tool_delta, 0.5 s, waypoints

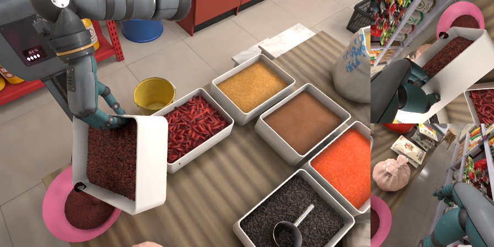R -322 382 58, 0 100 0, 59 0 -81, 96, tips 15 -12 123, 21 106 124, 4 106 125, -13 107 122, -28 104 102. L -132 411 271, 58 81 5, 39 -33 86, 0, tips 16 -41 124, 22 -55 125, 5 -53 125, -12 -51 122, -26 -54 109. Camera 695, 2 85 52, 100 -2 0

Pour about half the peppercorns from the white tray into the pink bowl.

R500500500500500500500 L499497491495497500500t496462478i497525487m500510495r502511495l502504499
